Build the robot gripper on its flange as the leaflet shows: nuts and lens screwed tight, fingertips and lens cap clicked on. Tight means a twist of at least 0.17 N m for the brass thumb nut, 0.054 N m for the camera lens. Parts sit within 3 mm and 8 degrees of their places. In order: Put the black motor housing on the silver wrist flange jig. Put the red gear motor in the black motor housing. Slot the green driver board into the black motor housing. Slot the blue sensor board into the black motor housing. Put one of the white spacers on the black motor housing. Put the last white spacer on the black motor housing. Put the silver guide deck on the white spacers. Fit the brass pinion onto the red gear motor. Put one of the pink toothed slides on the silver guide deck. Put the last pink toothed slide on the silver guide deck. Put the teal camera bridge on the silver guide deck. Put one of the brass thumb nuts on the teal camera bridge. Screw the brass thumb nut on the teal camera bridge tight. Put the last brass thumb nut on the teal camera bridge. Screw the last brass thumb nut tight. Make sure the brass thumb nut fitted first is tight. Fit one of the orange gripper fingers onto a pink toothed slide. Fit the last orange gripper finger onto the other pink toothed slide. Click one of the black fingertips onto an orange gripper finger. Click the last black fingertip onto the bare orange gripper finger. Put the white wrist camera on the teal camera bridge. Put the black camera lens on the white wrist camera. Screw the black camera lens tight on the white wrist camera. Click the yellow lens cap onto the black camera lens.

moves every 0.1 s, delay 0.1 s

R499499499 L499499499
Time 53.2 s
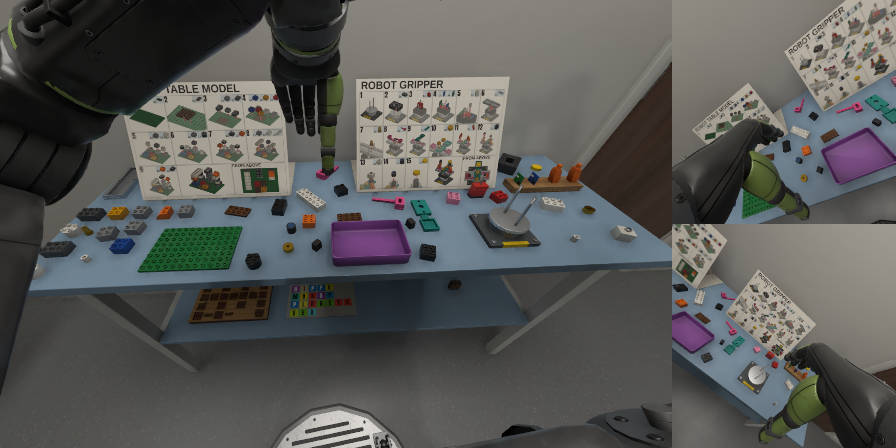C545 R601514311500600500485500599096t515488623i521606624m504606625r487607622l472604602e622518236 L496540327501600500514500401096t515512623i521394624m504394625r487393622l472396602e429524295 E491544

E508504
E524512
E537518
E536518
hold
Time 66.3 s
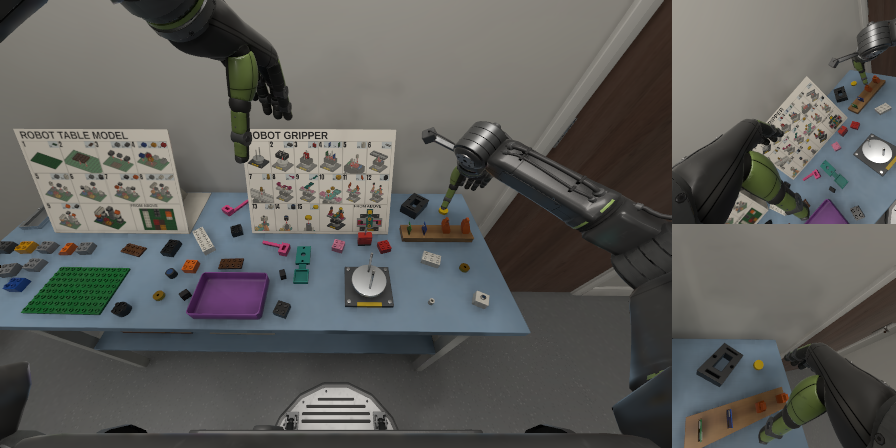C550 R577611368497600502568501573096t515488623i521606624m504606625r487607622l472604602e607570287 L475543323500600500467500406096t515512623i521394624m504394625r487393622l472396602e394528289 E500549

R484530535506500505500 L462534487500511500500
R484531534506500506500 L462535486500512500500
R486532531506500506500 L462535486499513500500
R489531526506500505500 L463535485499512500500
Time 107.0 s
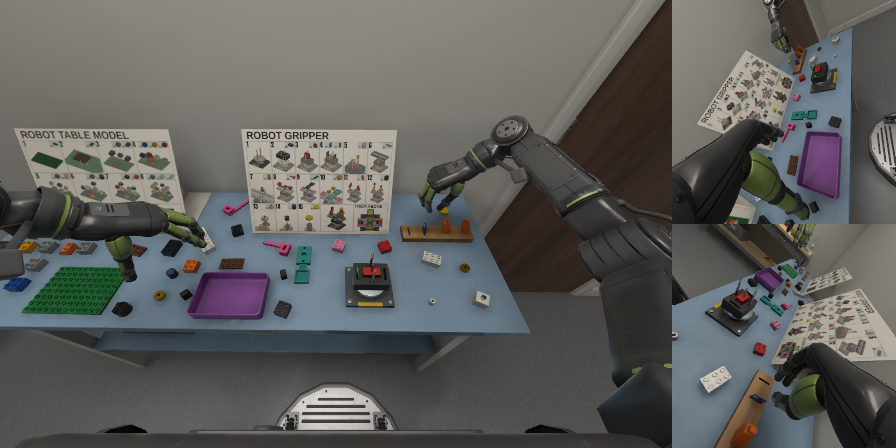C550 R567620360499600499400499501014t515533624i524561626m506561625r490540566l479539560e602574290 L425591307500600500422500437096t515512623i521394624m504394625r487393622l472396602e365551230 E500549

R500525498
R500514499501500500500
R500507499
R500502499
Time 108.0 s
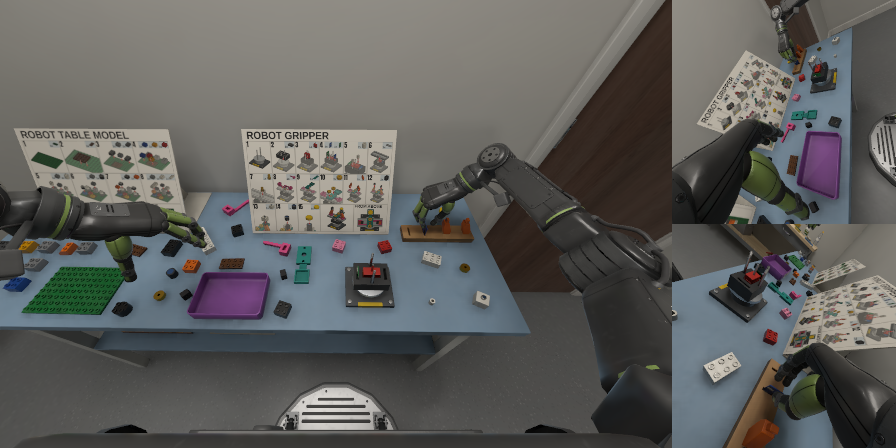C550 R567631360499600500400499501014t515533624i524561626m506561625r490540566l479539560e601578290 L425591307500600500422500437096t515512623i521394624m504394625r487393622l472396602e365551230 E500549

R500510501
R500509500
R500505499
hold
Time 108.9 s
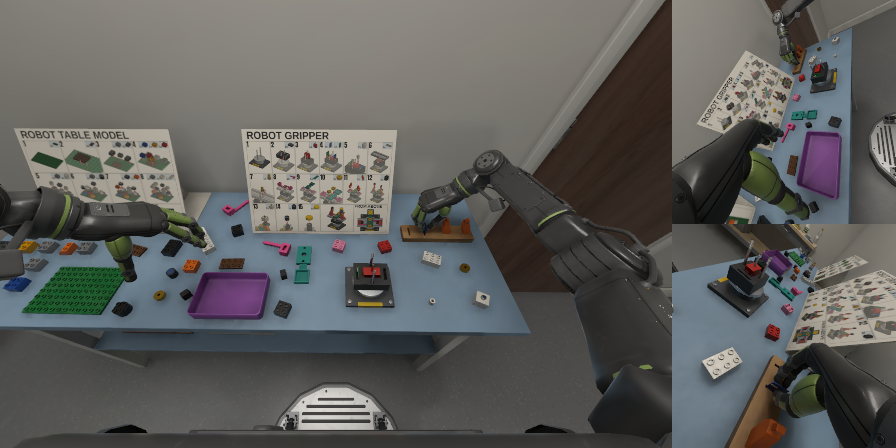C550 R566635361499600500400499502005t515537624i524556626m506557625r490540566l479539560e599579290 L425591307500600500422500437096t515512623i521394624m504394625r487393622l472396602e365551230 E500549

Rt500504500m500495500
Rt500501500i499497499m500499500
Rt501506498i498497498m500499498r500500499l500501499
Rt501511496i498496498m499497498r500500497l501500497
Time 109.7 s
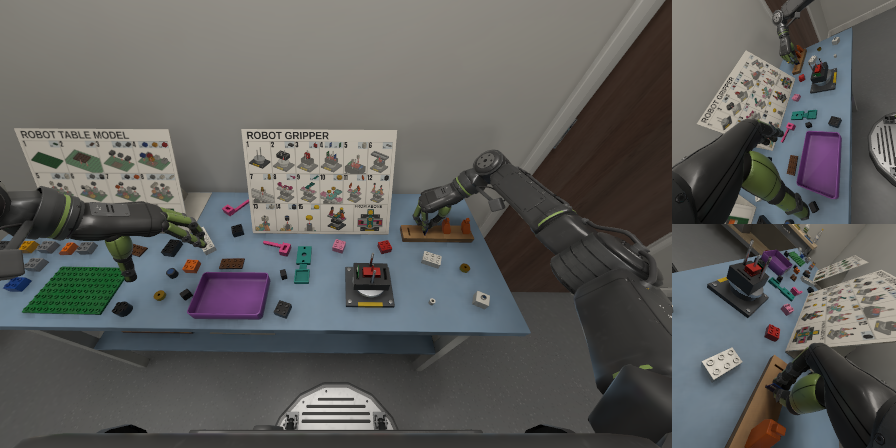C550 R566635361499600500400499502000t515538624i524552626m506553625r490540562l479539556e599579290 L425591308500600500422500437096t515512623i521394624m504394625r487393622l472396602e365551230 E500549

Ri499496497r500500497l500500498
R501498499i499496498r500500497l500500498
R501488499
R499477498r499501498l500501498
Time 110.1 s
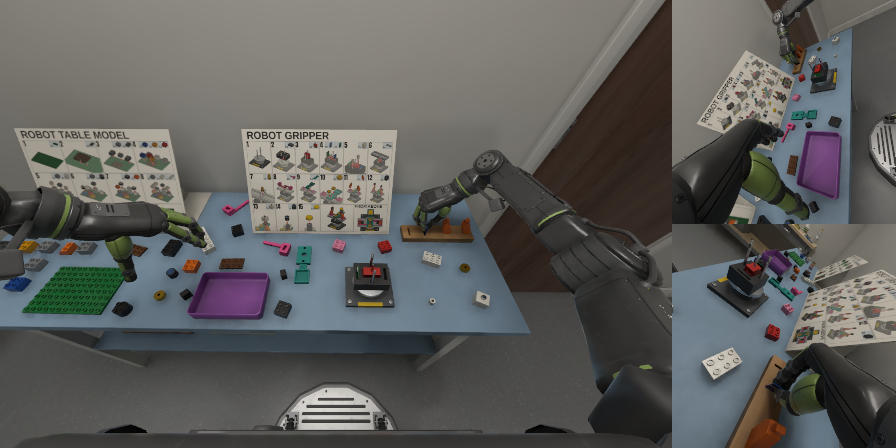C550 R566635361499600500400499502000t515538624i524553626m506553624r491540559l479539554e599579290 L425591308500600500422500437096t515512623i521394624m504394625r487393622l472396602e365551230 E500549

R493471490e513490495
R485472481e518492489
R477477472r500501499l500501499e520495485
R472484466
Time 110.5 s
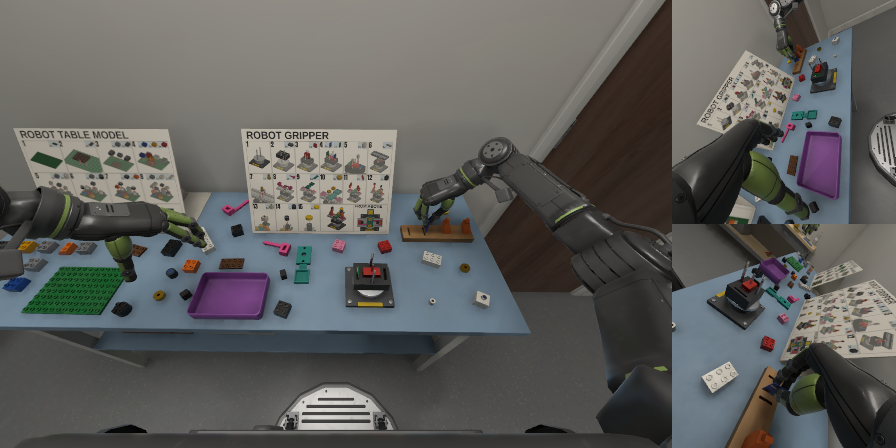C550 R562623355499600501400499502000t514539624i524553626m506554625r490540558l479540552e607575285 L425591307500600500422500437096t515512623i521394624m504394625r487393622l472396602e365551230 E500549

R470487464
R469486463r500501499l500501499
R469487463
R469487463
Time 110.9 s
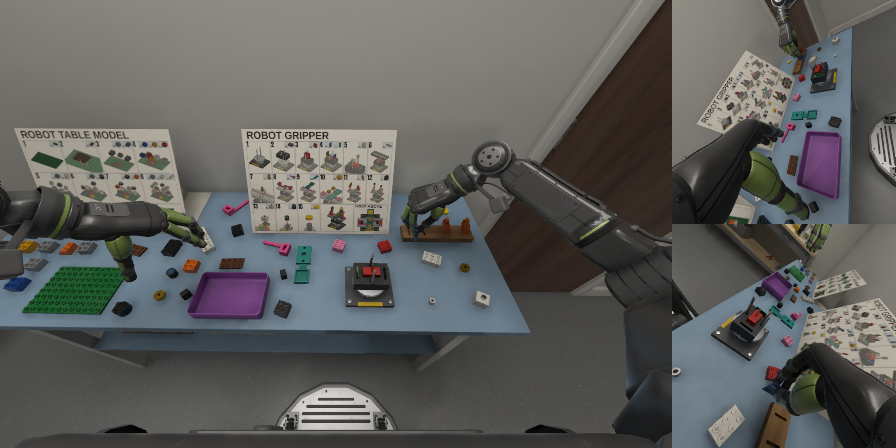C550 R548617340499600500400499502000t514539624i524553626m506554625r490542556l478541551e613575279 L425591308500600500422500437096t515512623i521394624m504394625r487393622l472396602e365551231 E500549

R469487463r500502499
R469488464500501500500
R471492465
R475497469e500500500
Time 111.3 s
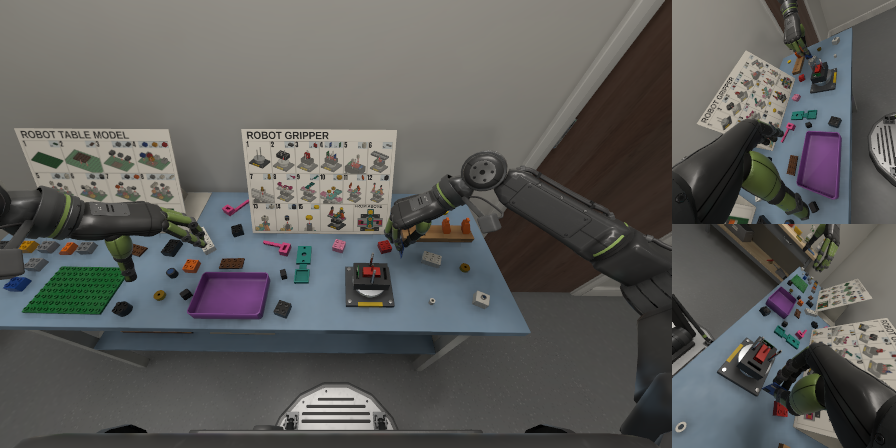C550 R536612326500600500400500503000t514539624i524553626m506554625r490543555l478542551e614575278 L425591308500600500422500437096t515512623i521394624m504394625r487393622l472396602e365551231 E500549

R485506481e500501500
R495512493
R499510498
R500506499
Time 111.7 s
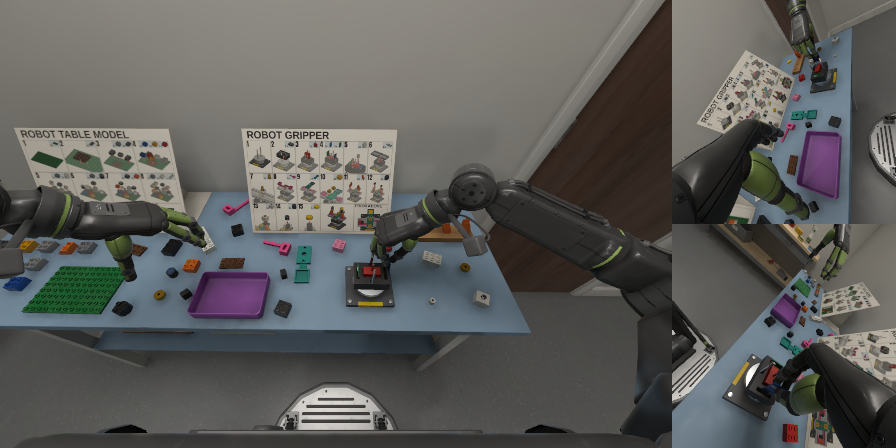C550 R529614318499600500400499503000t514539624i524553626m506554625r490543555l478542551e614575277 L425591308500600500422500437096t515512623i521394624m504394625r487393622l472396602e365551231 E500549

R501502499
hold
hold
hold
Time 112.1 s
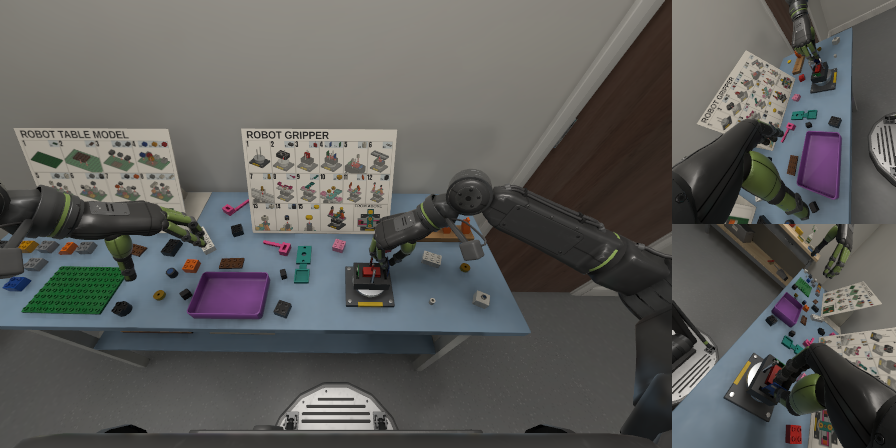C550 R528616317499600500400499503000t514539624i524553626m506554625r490543555l478542551e614576277 L425591308500600500422500437096t515512623i521394624m504394625r487393622l472396602e365551231 E500549

hold
R501501498501500502500
R501502498502500504500
R501502498502500503500
R501501498502500502500
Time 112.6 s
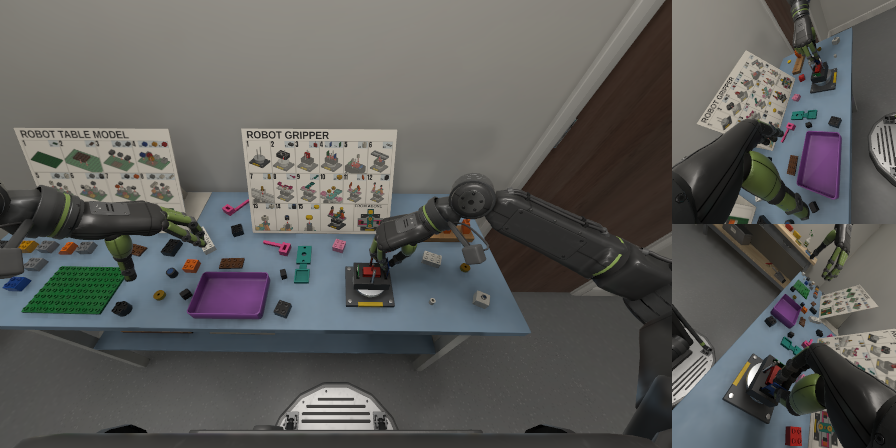C550 R528617317496600502400495503000t514539624i524553626m506554625r490543555l478542551e615577275 L425591308500600500422500437096t515512623i521394624m504394625r487393622l472396602e365551231 E500549

hold
hold
hold
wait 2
R500501499
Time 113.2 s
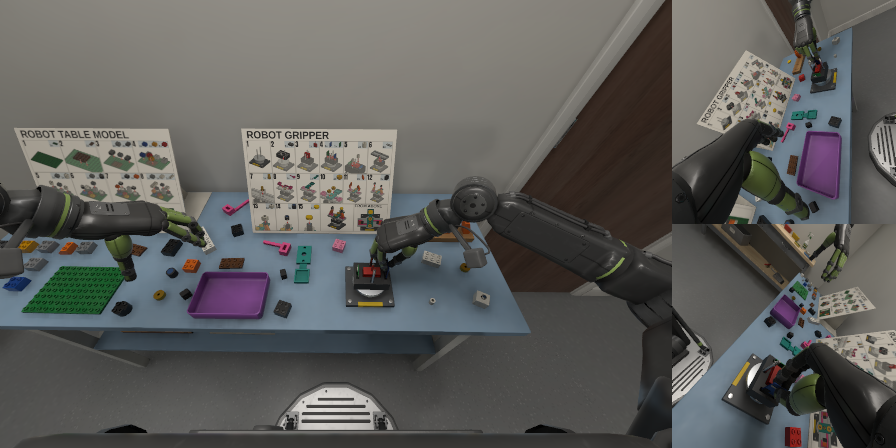C550 R528617317495600503400495503000t514539624i524553626m506554625r490543555l478542551e616577274 L425591308500600500422500437096t515512623i521394624m504394625r487393622l472396602e365551231 E500549

R500503499
R501504499
R501504499
R501506499
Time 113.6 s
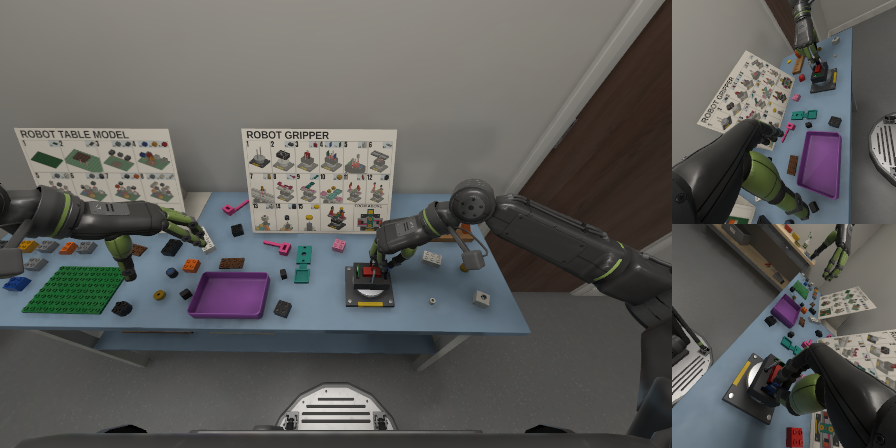C550 R528619317495600503400495503000t514539624i524553626m506554625r490543555l478542551e616578274 L425591308500600500422500437096t515512623i521394624m504394625r487393622l472396602e365551231 E500549

R501507499
R501505499
R501502499
hold
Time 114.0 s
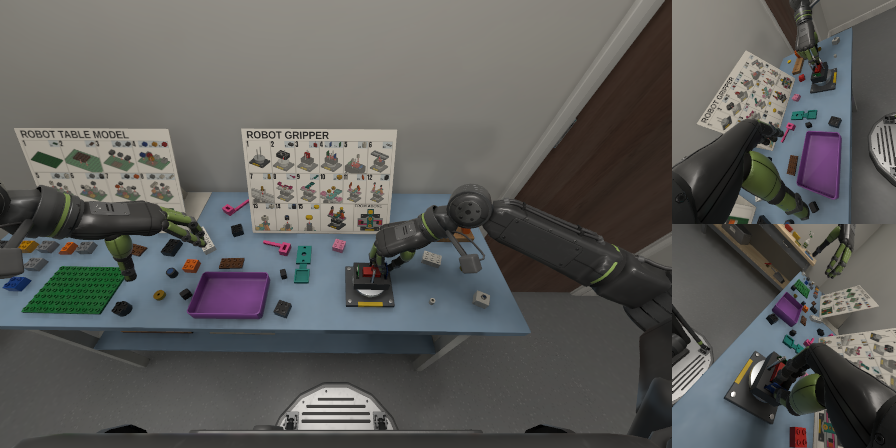C550 R528621317495600503400495503000t514539624i524553626m506554625r490543555l478542551e616579274 L425591308500600500422500437096t515512623i521394624m504394625r487393622l472396602e365551231 E500549

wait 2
R500499499t501505499i499497499m500498499
Rt500499500i500499500m500499500
Rt500498500i500502500m500502500
Rt500497500i500503500m500504500
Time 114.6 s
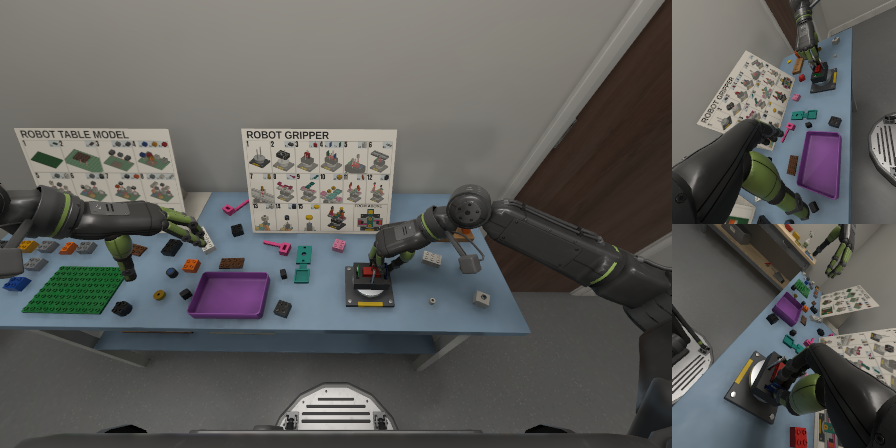C550 R528621317495600503400495503002t514537624i524554626m506554625r490543555l478542551e616579274 L425591308500600500422500437096t515512623i521394624m504394625r487393622l472396602e365551231 E500549

hold
Rm500502500
Rt500501500i500501500
hold
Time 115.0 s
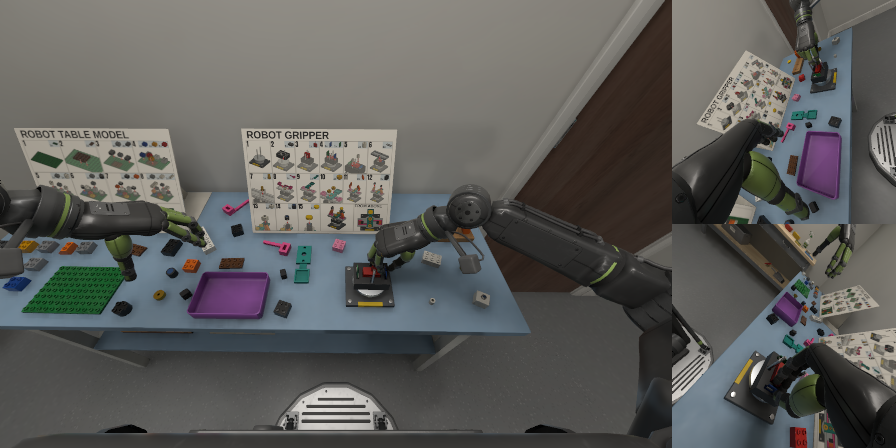C550 R528621317495600503400495503007t514535624i524556626m506557625r490543555l478542551e616579274 L425591308500600500422500437096t515512623i521394624m504394625r487393622l472396602e365551231 E500549

hold
hold
R505488498t500493500i500509499m500507500r500498504l500499503
R511480495500501500500
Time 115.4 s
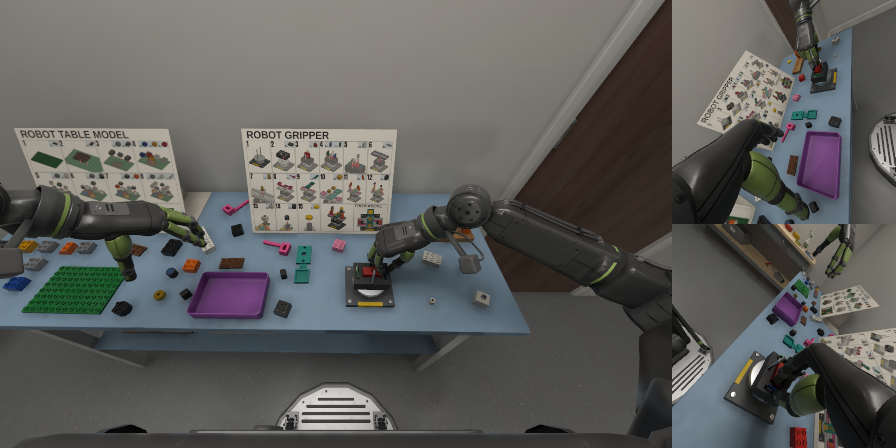C550 R529620317495600503400495503008t514535624i523558626m506559625r490543556l478542551e616578274 L425591308500600500422500437096t515512623i521394624m504394625r487393622l472396602e365551231 E500549

R525493490499505499500r500498507l501498506
R539512485499510498500t501497500r500500504l500499504
R547523483498511498500r500500502l500500503
R547525483499510499500r500500502l500500502
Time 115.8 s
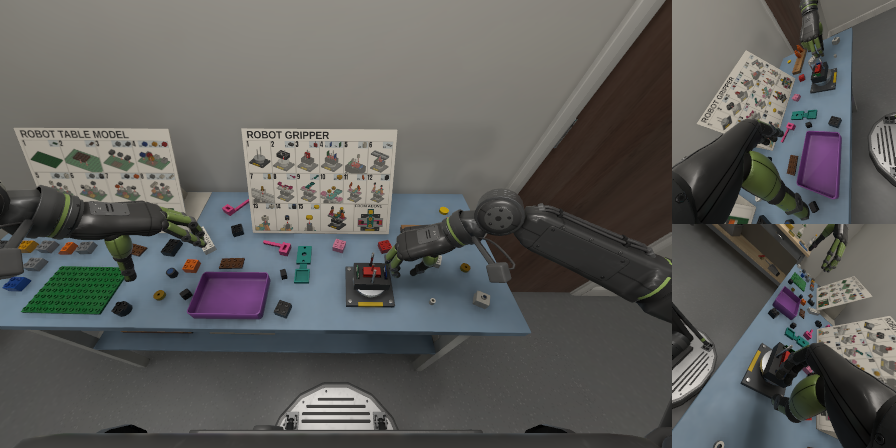C550 R543622312497600502401497515021t515529624i524566625m506564625r490541562l478540557e625573260 L425591308500600500422500437096t515512623i521394624m504394625r487393622l472396602e365551231 E500549

R543527485499510499500i500499500
R536528487499509499500m500501500
R523525491499505499500r500500502l501500501
R509520496
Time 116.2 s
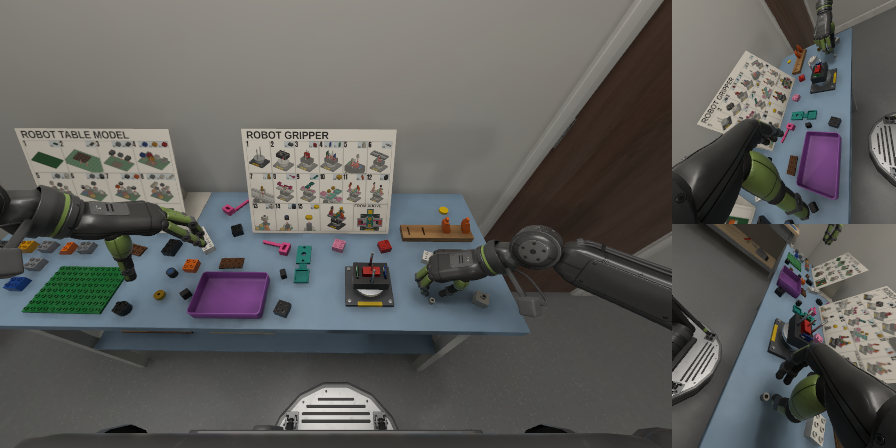C550 R558634306498600501404498527021t515529624i524565625m506565625r490541564l478540558e630568247 L425591308500600500422500437096t515512623i521394624m504394625r487393622l472396602e365551231 E500549

R502513499
R500507500r500499501l500499501
hold
hold
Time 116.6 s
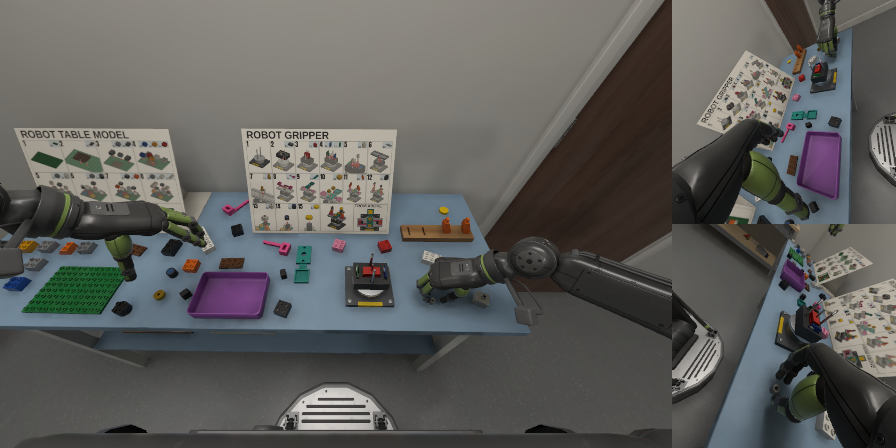C550 R559638306499600500404498527021t515529624i524565625m506565625r490540566l479539559e630570247 L425591308500600500422500437096t515512623i521394624m504394625r487393622l472396602e365551231 E500549

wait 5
R500500500
hold
R500499500
hold
hold
R500508499
R500514499500500499500
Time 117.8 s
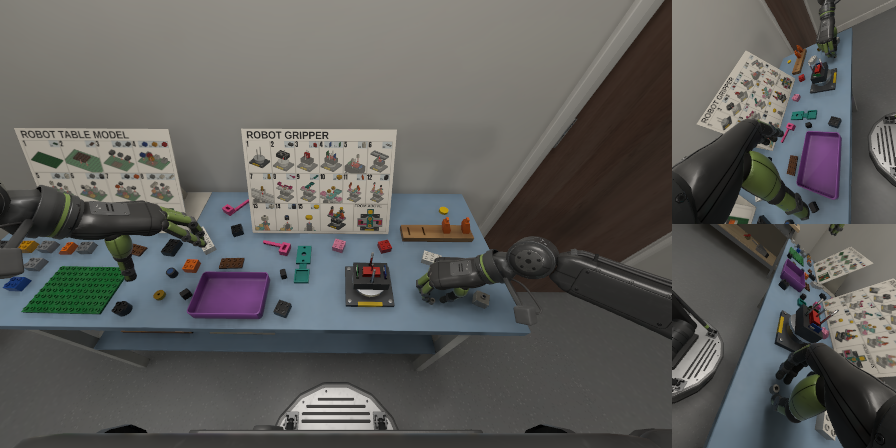C550 R559638306499600500404498527021t515529624i524565625m506565625r490540566l479539560e630570247 L425591308500600500422500437096t515512623i521394624m504394625r487393622l472396602e365551231 E500549

R500511499
hold
hold
hold
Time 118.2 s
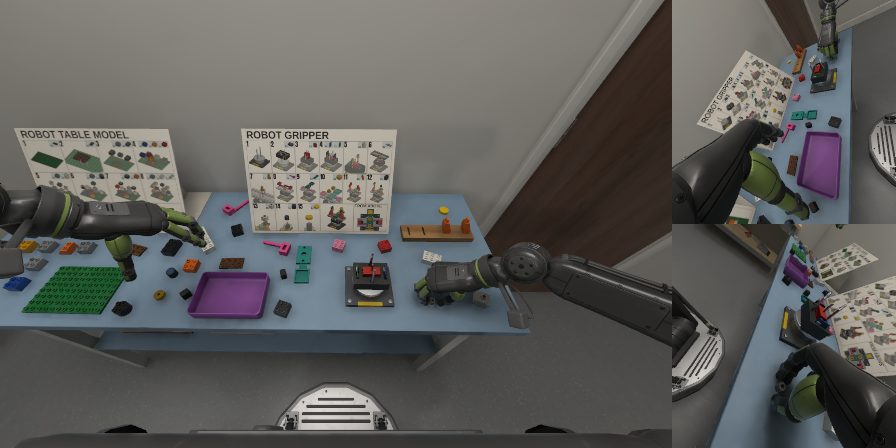C550 R559643306499600500404499527021t515529624i524565625m506565625r490540566l479539560e629572248 L425591308500600500422500437096t515512623i521394624m504394625r487393622l472396602e365551231 E500549

Rt500504500i500496500m500496500
hold
Rt500504500i500496500
Rt500504500i500496500m500496500
Ri500496500m500496500
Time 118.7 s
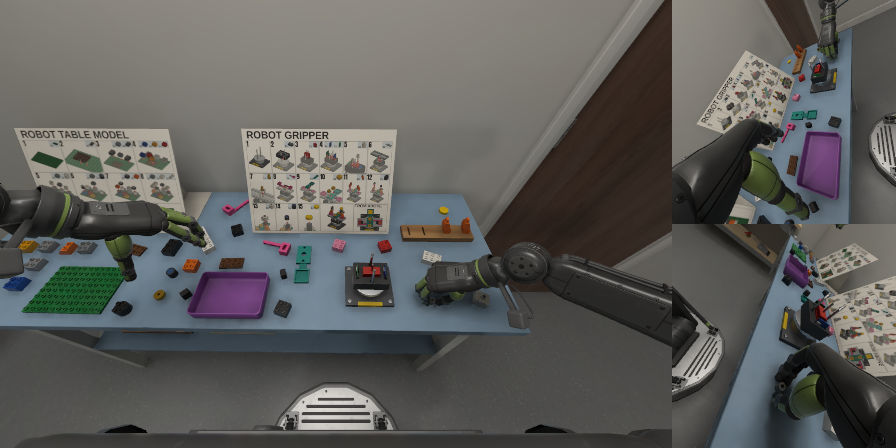C550 R559642306499600500404499527012t515533624i524560625m506561625r490540566l479539560e629572248 L425591308500600500422500437096t515512623i521394624m504394625r487393622l472396602e365551231 E500549

Rt500504500i500496500
Rt500502500i500499500m500499500
Rt500507498i499497499m500498499r500500498l500501498
Rt501512496i499495498m500495498r500500497l501500497
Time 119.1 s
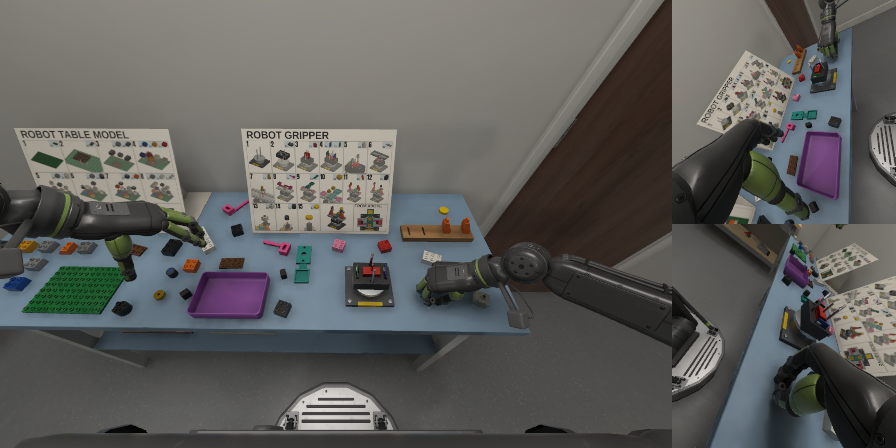C550 R559642306499600500404499527006t515536624i523557625m506558625r490540566l479539559e629572248 L425591308500600500422500437096t515512623i521394624m504394625r487393622l472396602e365551231 E500549

Rt501513496i499494498m499494498l501501497
Rt501511496i499494498m499494497r500500497l501501497
Ri499493498m499494497r500500497
Rm500494497l500500498
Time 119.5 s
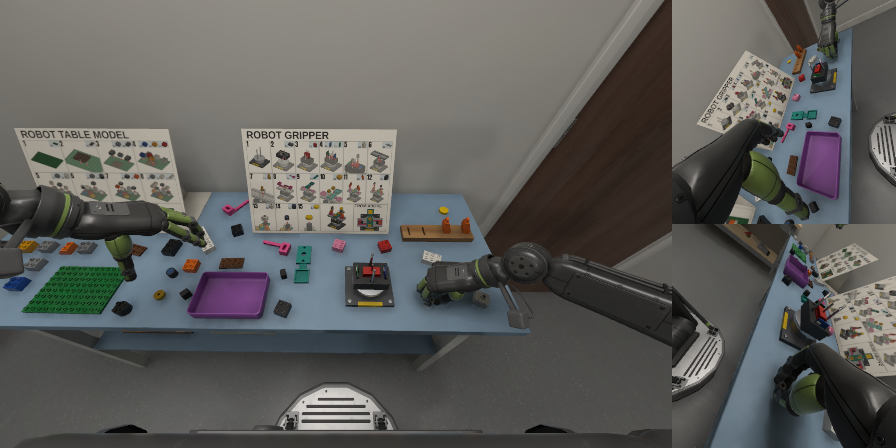C550 R559642306499600500404499527003t516539623i524556625m506557624r491540562l479540555e629572248 L425591308500600500422500437096t515512623i521394624m504394625r487393622l472396602e365551231 E500549

Rr500500497l500500498
Rl500500498
R500493500
R499482500r499501498l500501498
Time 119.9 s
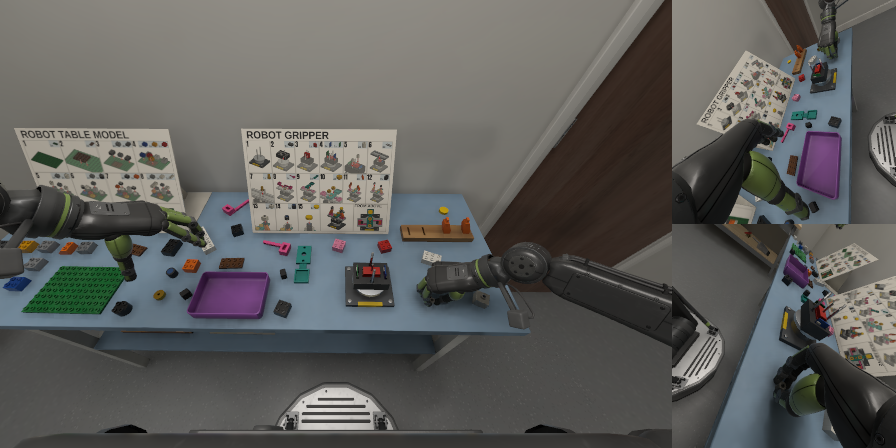C550 R559642306499600500404499527003t516538623i524556625m506557624r491540559l479540553e629571248 L425591308500600500422500437096t515512623i521394624m504394625r487393622l472396602e365551231 E500549

R492472501500498500500
R482468502500493500500e497497513
R472467503500489500500r500501499l500501499
R466468505500487500500
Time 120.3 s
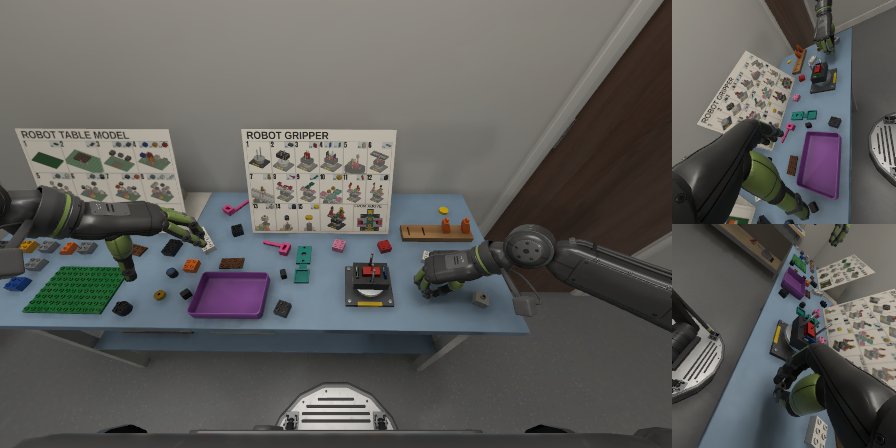C550 R552629307499600501402499518003t516538623i524556625m506557624r490541557l478541552e628571253 L425591308500600500422500437096t515512623i521394624m504394625r487393622l472396602e365551231 E500549

R462468505499486500500
R462468505499486500500m500495498r500501499
R463469505500486501500
R463468505500485501500
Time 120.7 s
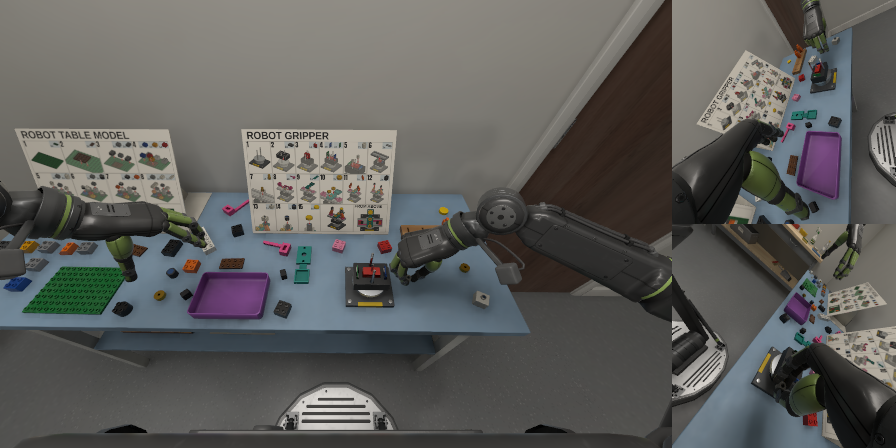C550 R536616310499600500400499496003t516538623i524556625m506557624r490542556l478542551e620575269 L425592308500600500422500437096t515512623i521394624m504394625r487393622l472396602e365551231 E500549

R464471504500485500500
R465477503500486500500e469497538
R474489502500490500500e477498526
R487503501e490502510
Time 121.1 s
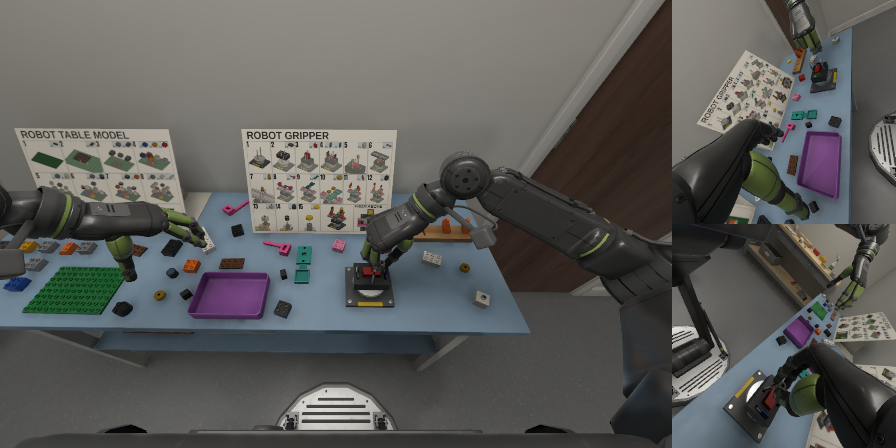C550 R522606312499600500403499478003t516538623i524556625m506557624r490542556l478542551e610575282 L425591308500600500422500437096t515512623i521394624m504394625r487393622l472396602e365551231 E500549

R498510500500499501500
R501508499
R501504499
hold
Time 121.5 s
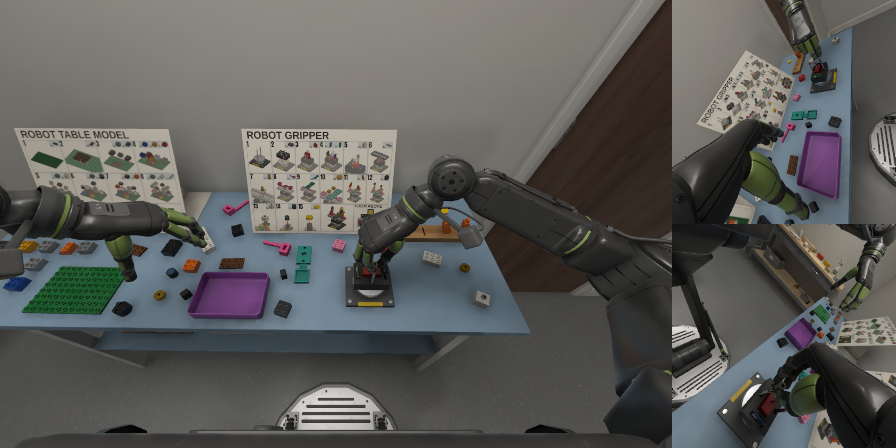C550 R520610312499600500403499475003t516538623i524556625m506557624r490542556l478542551e607576285 L425591308500600500422500438096t515512623i521394624m504394625r487393622l472396602e365551231 E500549

hold
hold
hold
hold
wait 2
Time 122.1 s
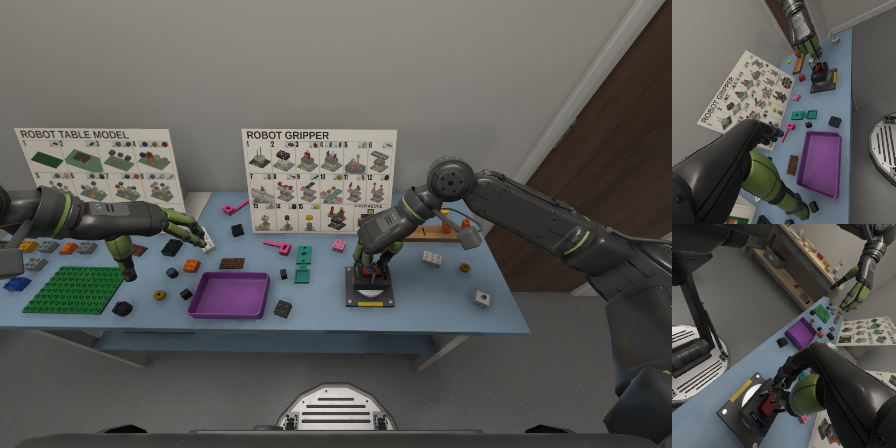C550 R520610312499600500403499476003t516538623i524556625m506557624r490542556l478542551e607576285 L425591308500600500422500437096t515512623i521394624m504394625r487393622l472396602e365551231 E500549

R502499498
hold
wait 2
R503501499499500502500
R504503499498500504500
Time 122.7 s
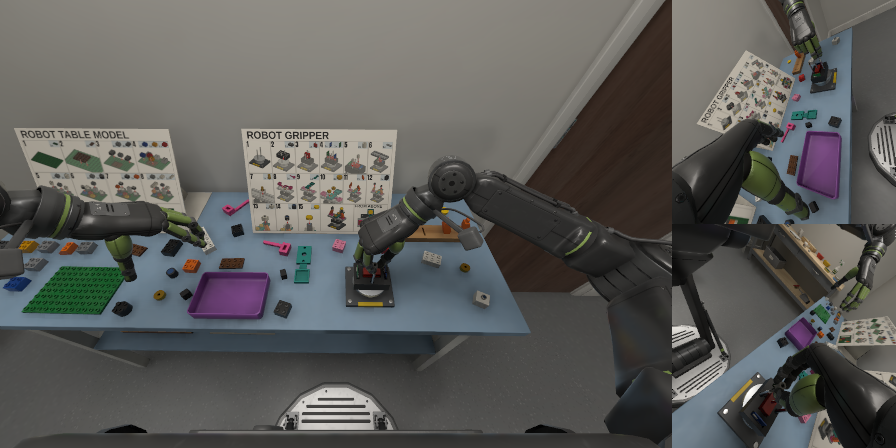C550 R520610312498600500403498476003t516538623i524556625m506557624r490542556l478542551e608576284 L425591308500600500422500437096t515512623i521394624m504394625r487393622l472396602e365551231 E500549

R504503499498500503500
R503501499499500502500
hold
Rt500510497i498493497r500501500
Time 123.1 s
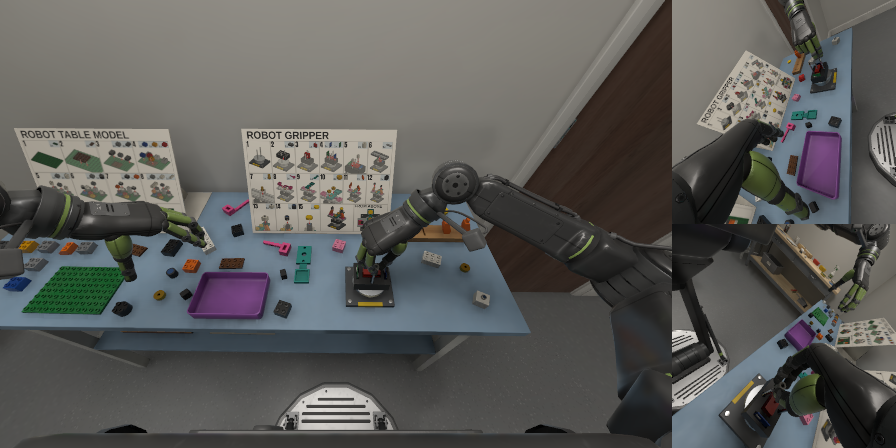C550 R521611311494600497403494476003t516538623i524556625m506557624r490542556l478542551e609578283 L425591308500600500422500437096t515512623i521394624m504394625r487393622l472396602e365551231 E500549

hold
hold
hold
R500499500
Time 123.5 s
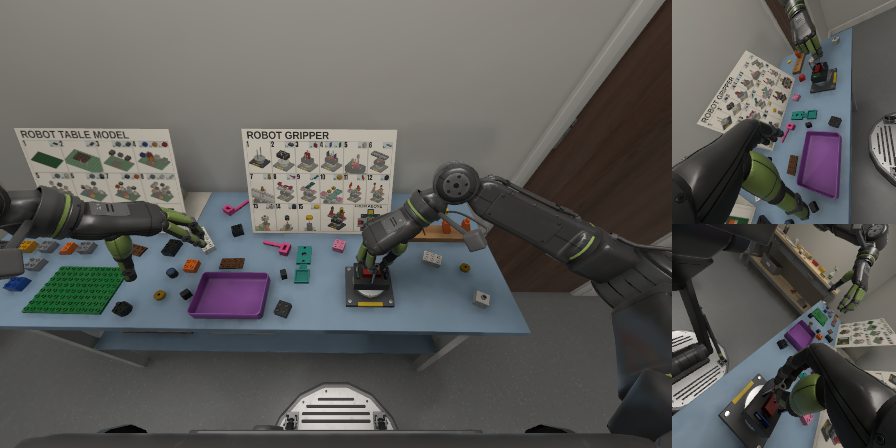C550 R521611312494600497403494476003t515538624i523555625m506557624r490543556l478542551e609578283 L425591308500600500422500437096t515512623i521394624m504394625r487393622l472396602e365551231 E500549

hold
hold
R500500499
hold
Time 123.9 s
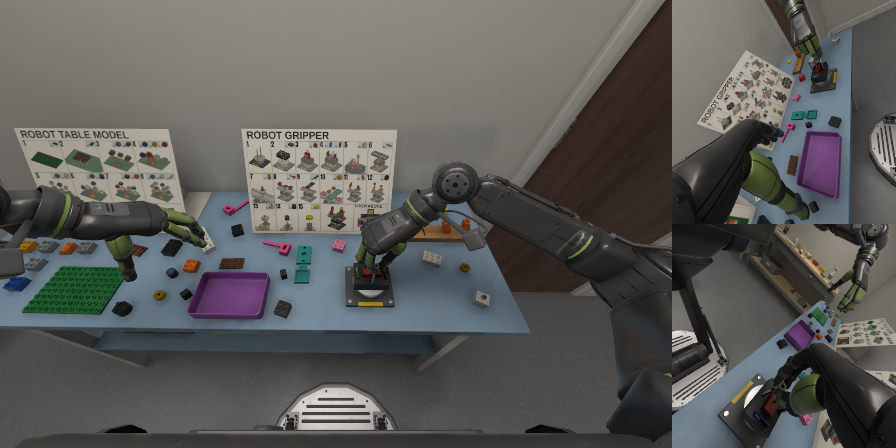C550 R521611312494600497403494476003t515537624i523555625m506557624r490543556l478542551e609578283 L425591308500600500422500437096t515512623i521394624m504394625r487393622l472396602e365551231 E500549

hold
hold
R501501498
R501503498
R501503498t502512496
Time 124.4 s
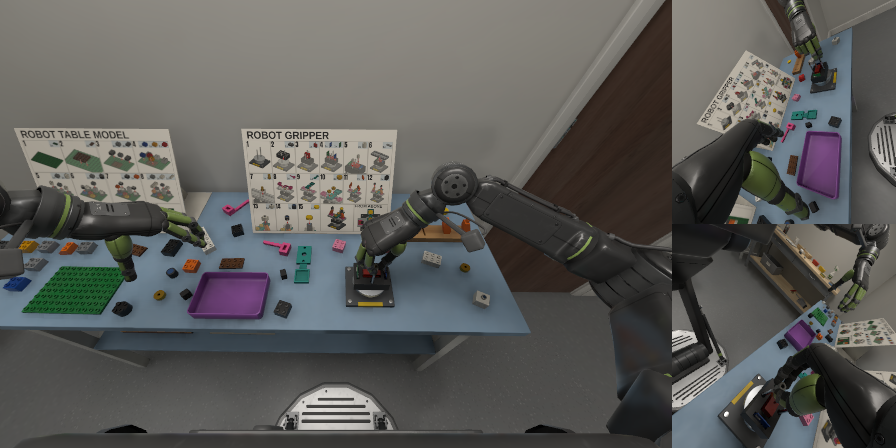C550 R521612312494600497403494476003t515537624i523555625m506557624r490543556l478542551e609578283 L425591308500600500422500437096t515512623i521394624m504394625r487393622l472396602e365551231 E500549

R501504499
R501506499
R501508499
R501506499
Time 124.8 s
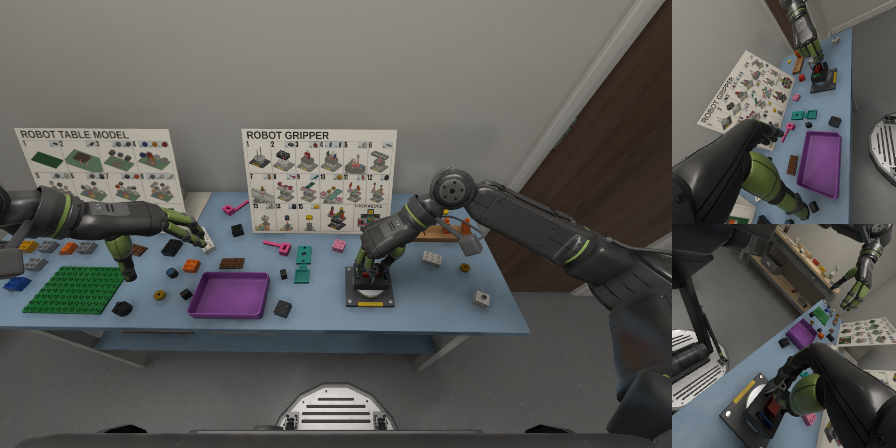C550 R521615311494600497403494476003t515538624i523555625m506557624r490543556l478542551e609579282 L425591308500600500422500437096t515512623i521394624m504394625r487393622l472396602e365551231 E500549

R500504499
R500502499
R501501499
R501500499
